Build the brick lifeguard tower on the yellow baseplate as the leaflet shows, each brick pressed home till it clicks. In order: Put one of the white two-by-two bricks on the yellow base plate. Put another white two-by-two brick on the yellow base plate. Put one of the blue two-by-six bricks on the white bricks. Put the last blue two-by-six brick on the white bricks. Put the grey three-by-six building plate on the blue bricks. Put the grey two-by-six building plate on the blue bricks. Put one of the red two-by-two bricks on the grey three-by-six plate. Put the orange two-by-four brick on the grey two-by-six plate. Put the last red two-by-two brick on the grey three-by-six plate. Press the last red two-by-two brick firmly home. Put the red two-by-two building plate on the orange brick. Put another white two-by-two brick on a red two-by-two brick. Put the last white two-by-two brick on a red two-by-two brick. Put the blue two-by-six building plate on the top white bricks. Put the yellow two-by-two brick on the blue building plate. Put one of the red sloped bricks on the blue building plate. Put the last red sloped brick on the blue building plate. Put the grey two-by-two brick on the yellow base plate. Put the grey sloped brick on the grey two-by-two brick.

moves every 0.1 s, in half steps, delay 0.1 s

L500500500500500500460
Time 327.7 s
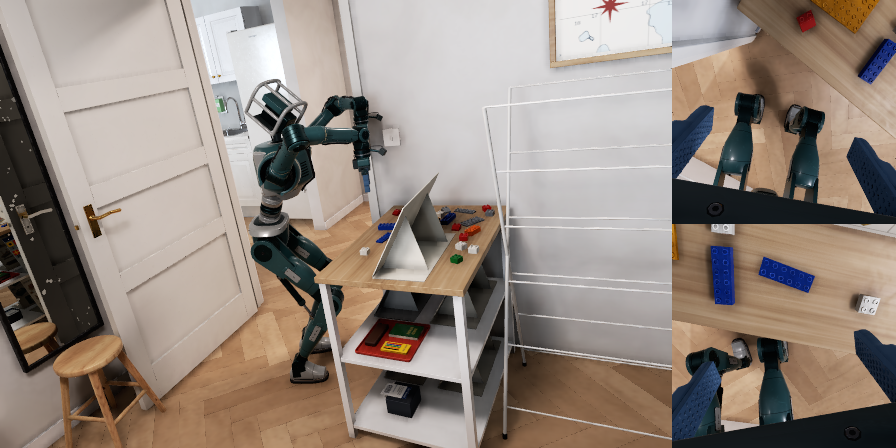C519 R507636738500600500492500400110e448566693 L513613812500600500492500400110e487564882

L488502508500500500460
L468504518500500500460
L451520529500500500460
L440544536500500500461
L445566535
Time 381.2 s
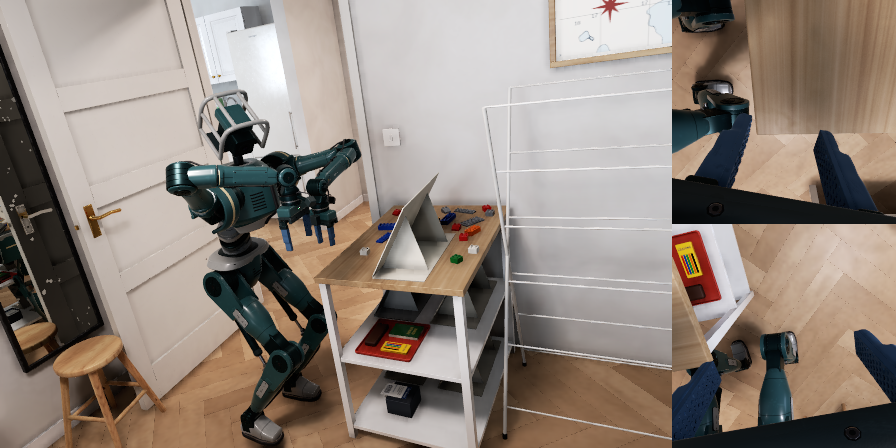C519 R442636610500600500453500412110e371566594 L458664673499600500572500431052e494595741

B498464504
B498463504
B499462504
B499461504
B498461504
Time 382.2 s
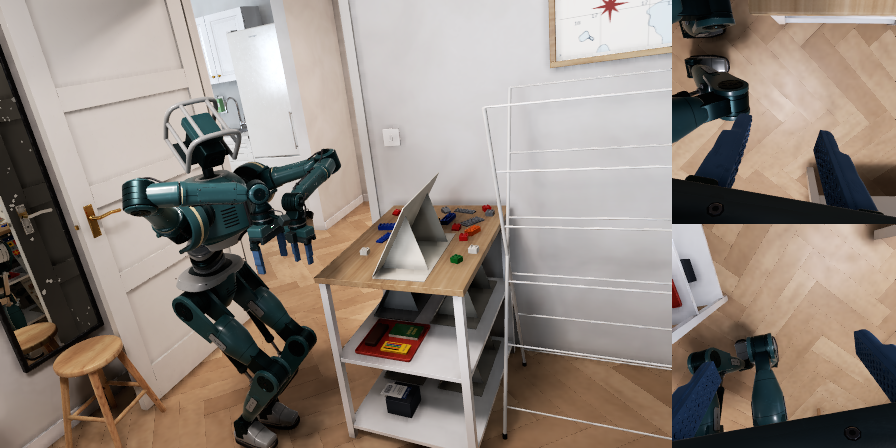C519 R425636575500600500456500410110e355566557 L439664639499600500574500433052e472595708

B498463504
B498464504
B498465504
B499466504
B499467504
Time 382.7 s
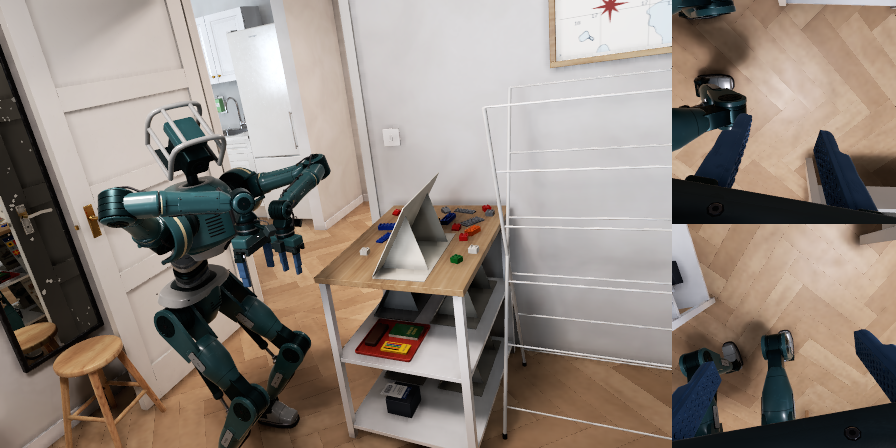C519 R417636558500600500457500410110e347566539 L430664622499600500575500434052e462595691

B499469504
B499471503
B499473503
B499475503
B499477503
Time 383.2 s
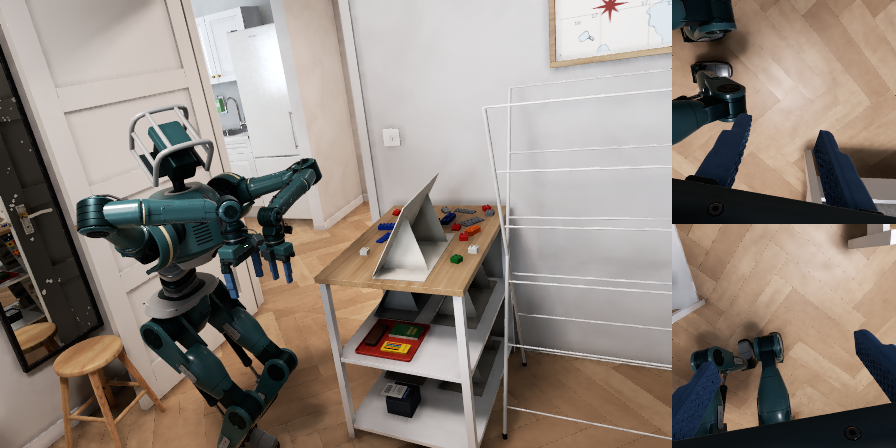C519 R411637544500600500458500409110e341566524 L423664609499600500576500435052e454595678

B499479502
B499482502
B499484502
B499487501
B500490501
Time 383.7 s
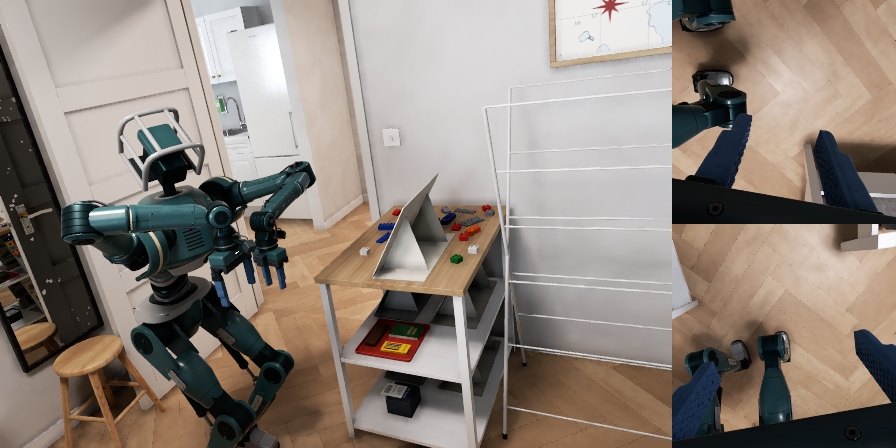C519 R407636536500600500459500409110e337566514 L419664600499600500577500436052e449595669

B500493501
B500495501
hold
B503499500
B508499500
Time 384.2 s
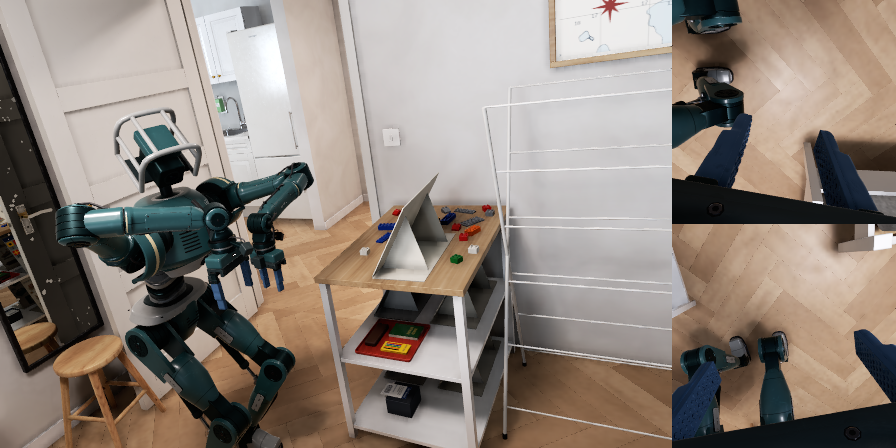C519 R406636533500600500459500409110e336566511 L418664598499600500577500436052e447595666

B515498501
B522497502
B528496503
B534494504
B539494505
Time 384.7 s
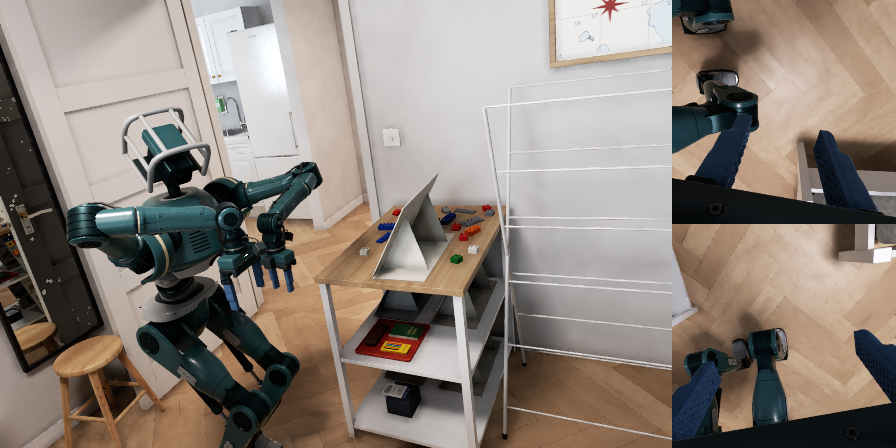C519 R417636528500600500460500408110e345566506 L428664593499600500577500437052e455595662

B545493505
B550493505
B554492505
B558491506
B561491506
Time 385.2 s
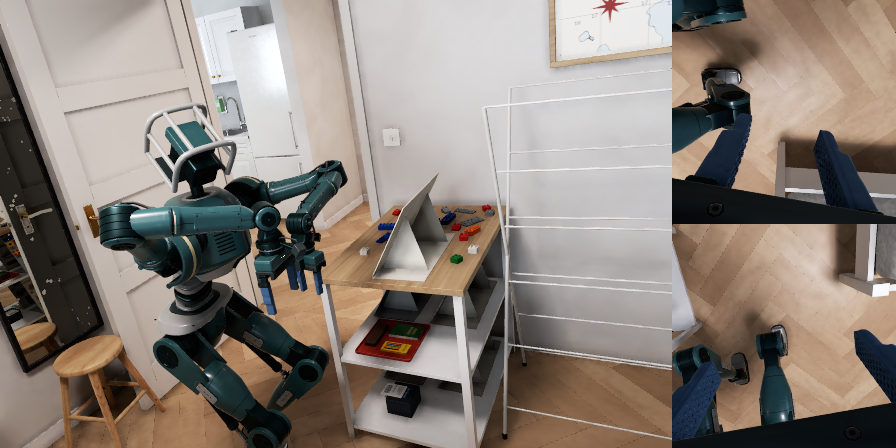C519 R442636515500600500462500408110e369566493 L452664580499600500579500438052e476595650

B565490507
B568490507
B570490507
B571490507
B571490508
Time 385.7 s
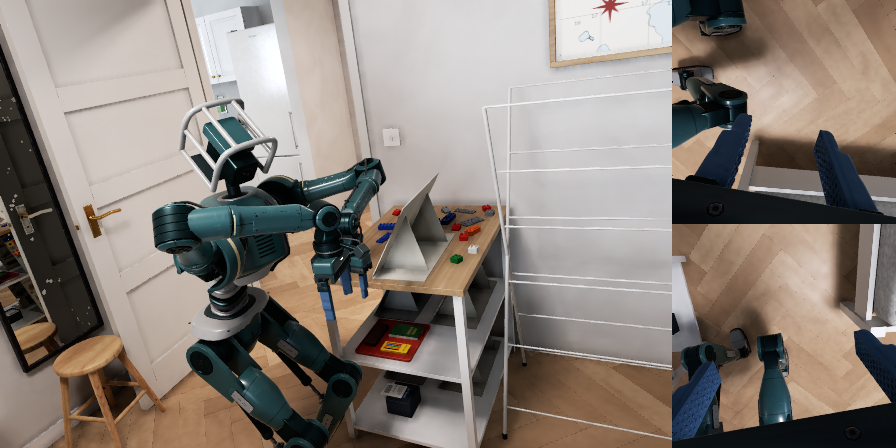C519 R477637498500600500464500407110e404566474 L485664564499600500580500440052e507595635

B571489508
B570489507
B570490507
B568490507
B565490507
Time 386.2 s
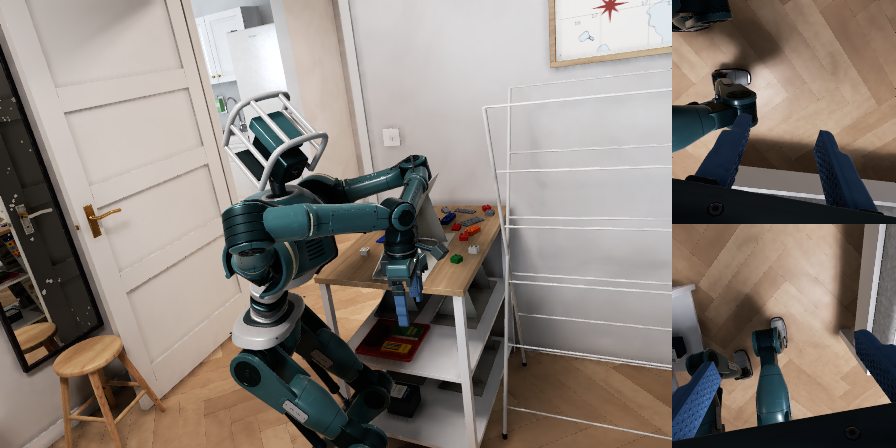C519 R514637482500600500467500406110e442566456 L520664547499600500582500443052e541595619

B563491507
B560492506
B555492506
B551492505
B546493505
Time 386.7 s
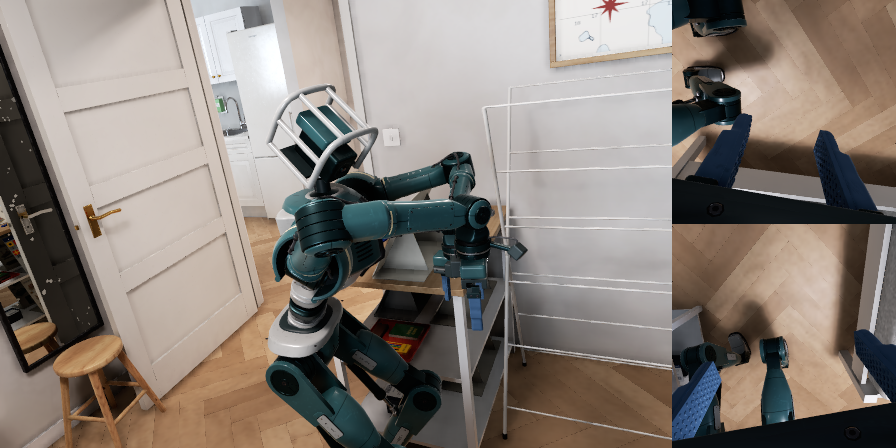C519 R546637469499600500469500405110e476566441 L551664534499600500583501445052e570595606

B541494504
B536494504
B530495503
B524496502
B517498502
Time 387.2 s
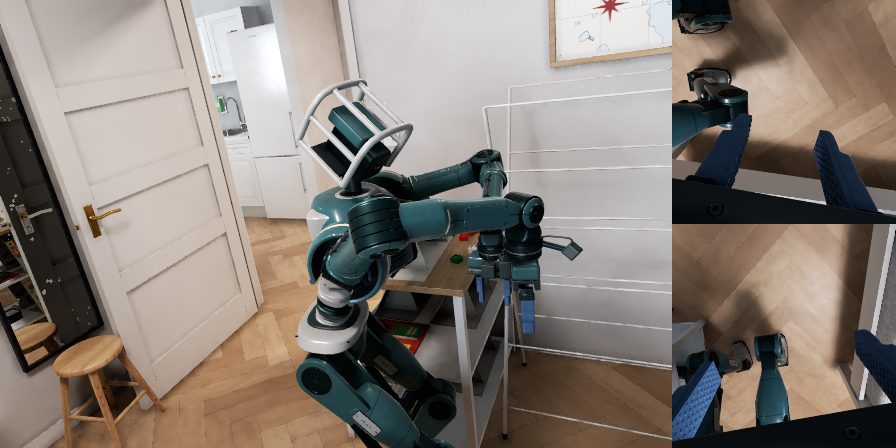C519 R566637461499600500471500404110e497566431 L570664526499600500584501446052e589595598

B511499501
hold
hold
hold
hold
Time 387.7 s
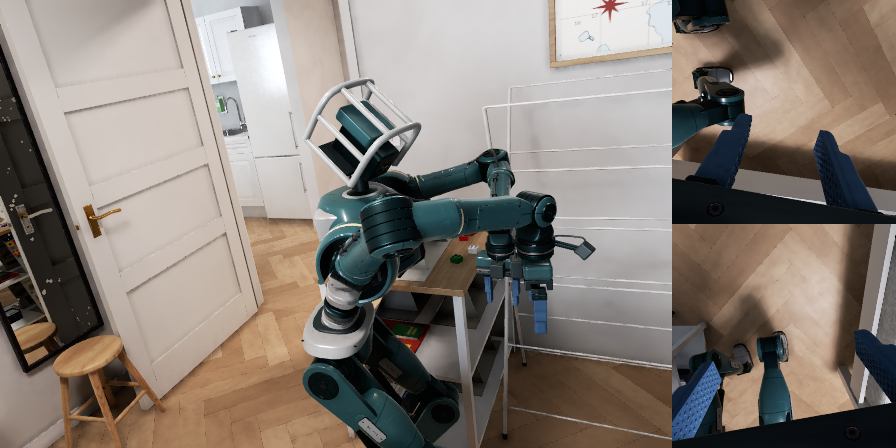C519 R569636460500600500471500404110e503566429 L573664525499600500584500446052e594595596

hold
hold
hold
Le503514503
Le506542503
Le507564507
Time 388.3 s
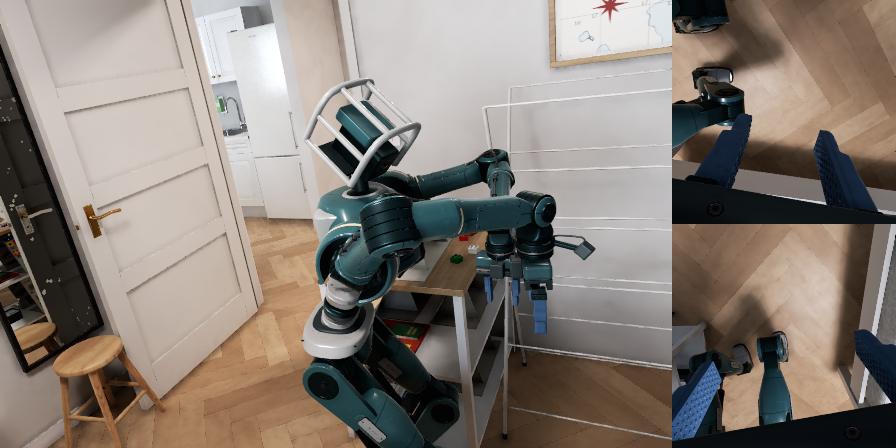C519 R569636460500600500471500404110e502566429 L573664525499600500584500446052e594597597

Le506572503
Le501572504
Le497572500
Le493572495
L499500499e489574491
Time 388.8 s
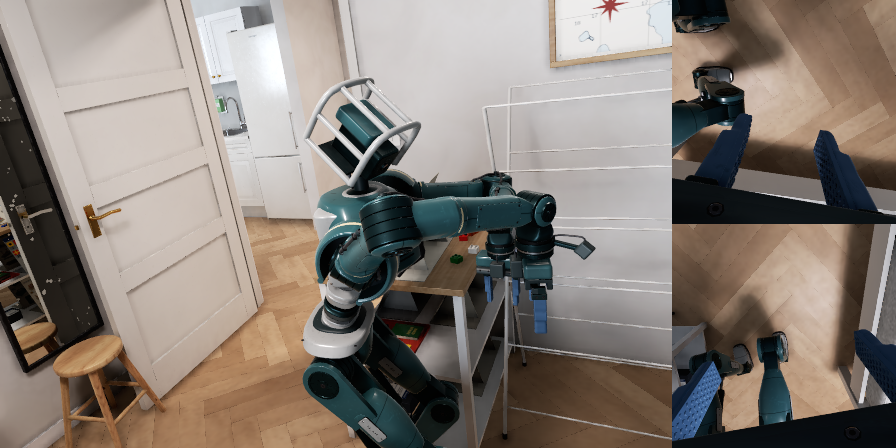C519 R569636460500600500471500404110e503566429 L573664525499600499584500446052e595615597

Le489554488
hold
hold
L503498503
L518482513502504496500e507466510
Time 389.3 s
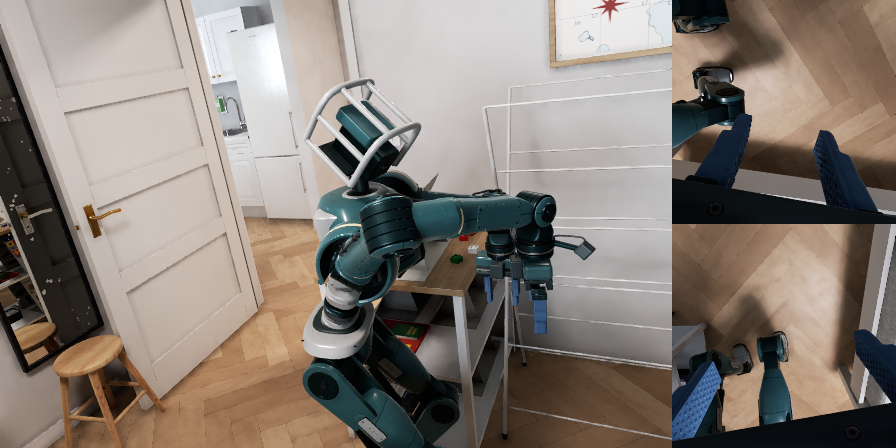C519 R569636460500600500471500404110e502566429 L573664525499600500584500446052e593626596

L532464525506508492500e513428523
L542448534509512489500e512402527
Re499502499 L545438540506514489500e505408538
L536434545500514492500e498422557
L526432552495514494500e490434569
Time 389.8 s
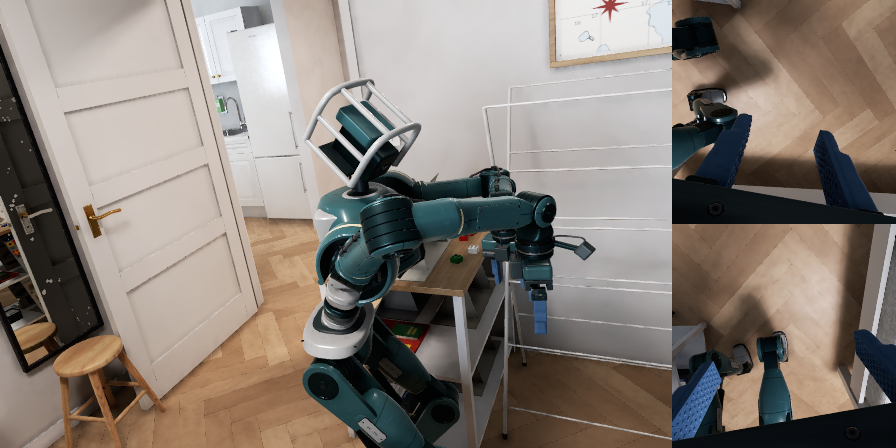C519 R569637460500600500471500404110e502567429 L582653532507600504579497439052e595608603

L509436557487512498500e485462584
L496440564481508503500e478484597
L493448569480504508500
L495454575481502509500
L497462582486500508500
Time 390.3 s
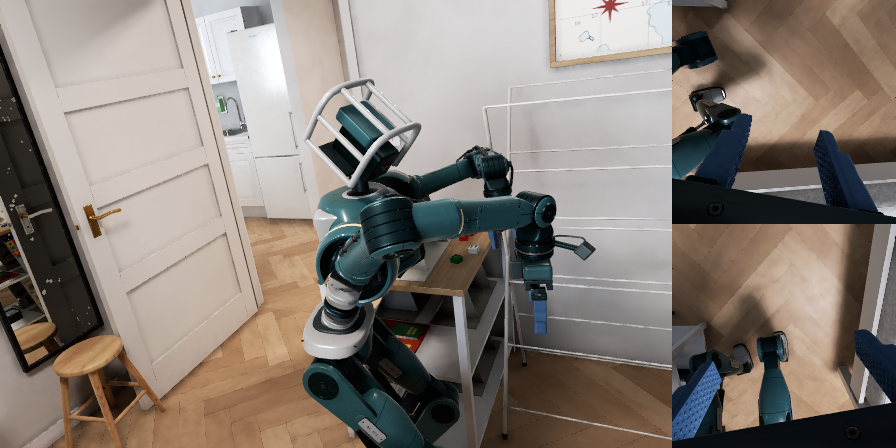C519 R569637460500600500471500404110e502567429 L584636549507599490573488433052e590599627

L498472586490498507500
L498484589493496507500
L498496592495496507500
L495512592498496507500
L493524590503494506500
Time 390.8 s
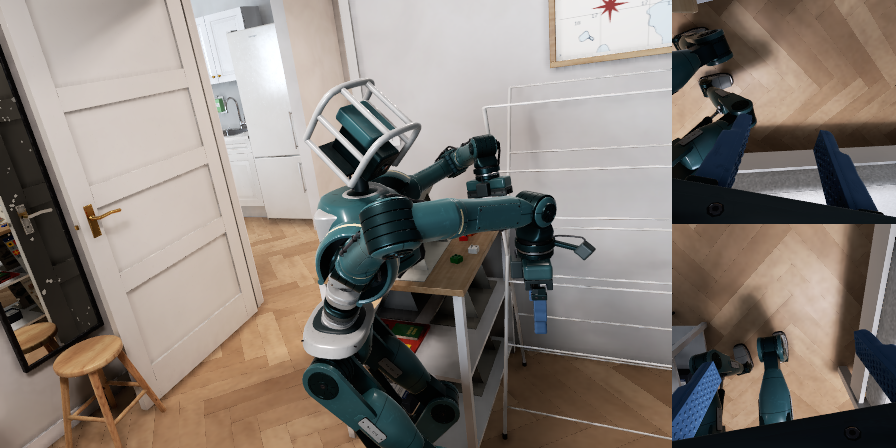C519 R569636460500600500471500404110e502567429 L584630572501598479575485436052e575603654

L492532586506494503500
L489542583506496503500
L490550580507496502500
L490554577507494502500
L487560574508494500500
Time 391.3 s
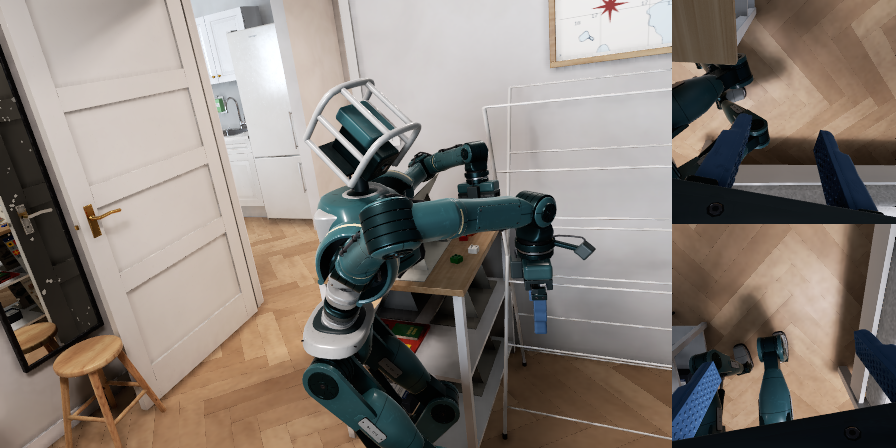C519 R569636460500600500471500404110e502567429 L582640596499598483579490439052e552607671

L486562570508496500500
L485564566510496502500
L483566564511496500500
L485566563510496499500
L483566562510496499500
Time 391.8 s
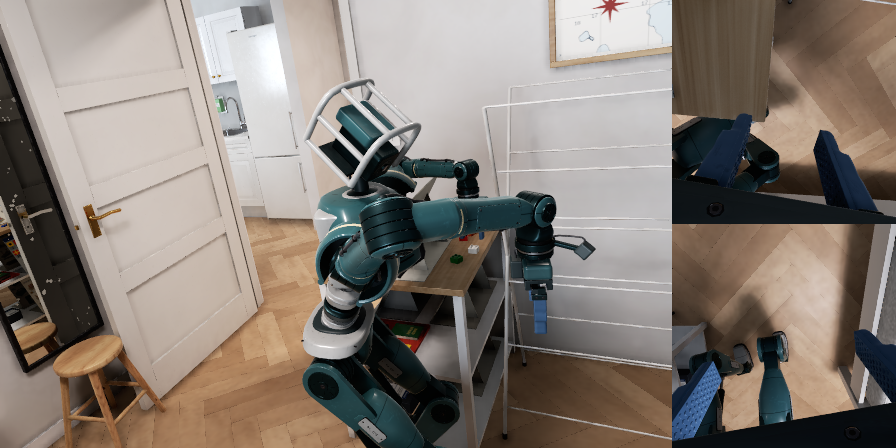C519 R570636460500600500471500404110e502567429 L578657615499600491581496442052e531606678

L485562555508496500500
L487554548507496499500
L490544539507496499500
L492534529
L495518518503500500500e492500500
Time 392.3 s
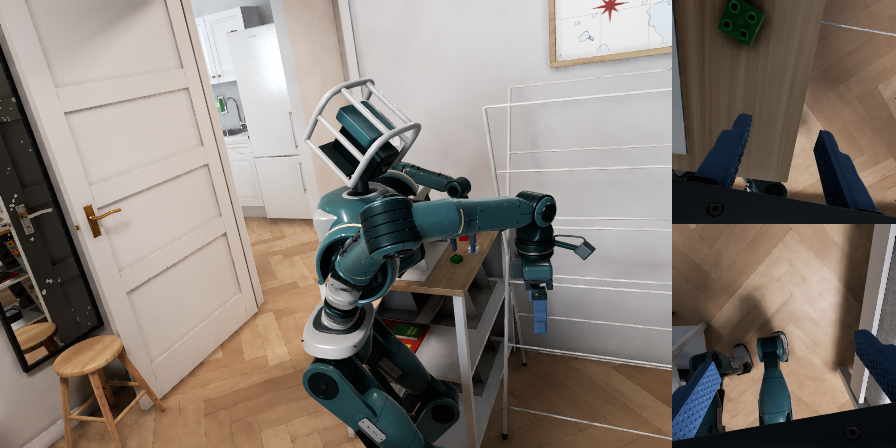C519 R569636460500600500471500404110e502567429 L574673629500600498583499445052e520602679

Le497504500
L500500500
hold
hold
Le506490497
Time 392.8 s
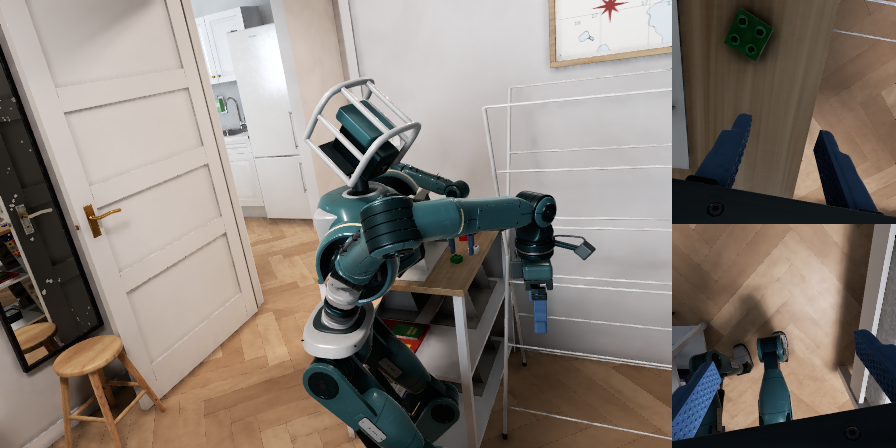C519 R569637460500600500471500404110e503566429 L574676632500600499583500445052e518602679

Le510474496
Le512468495
Le509466495
Le510466493
Le512464492
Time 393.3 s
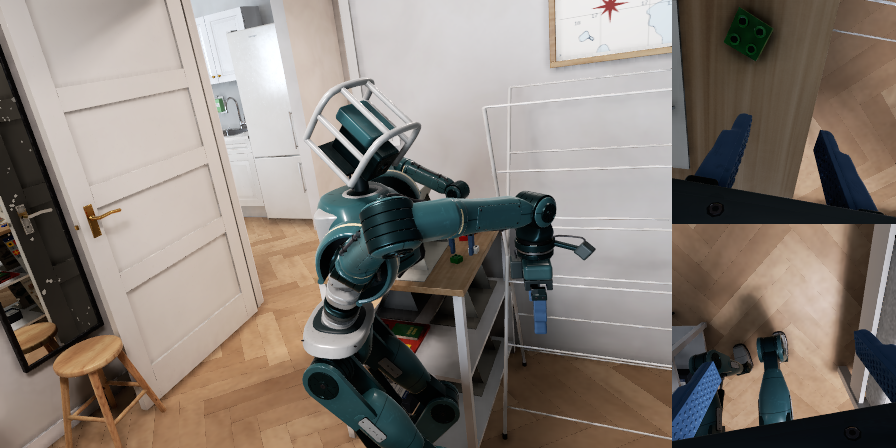C519 R569637460500600500471500404110e503566429 L574676632499600499583500445052e521595678

Le513462491
Le515464489
Le512462489
L500500500e516460485
Le519456482
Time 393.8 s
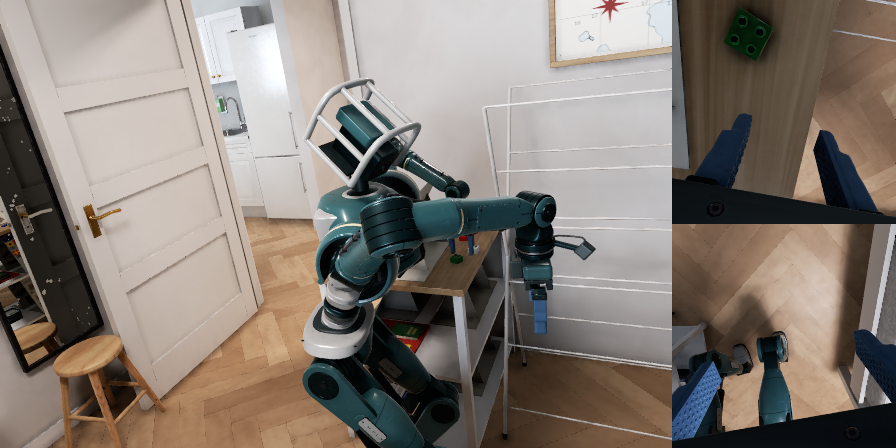C519 R569637460500600500471500404110e503567429 L574676632500600500583500445052e524585675

Le521456481
Le521454478
Le525454474
Le527452470
Le528450466
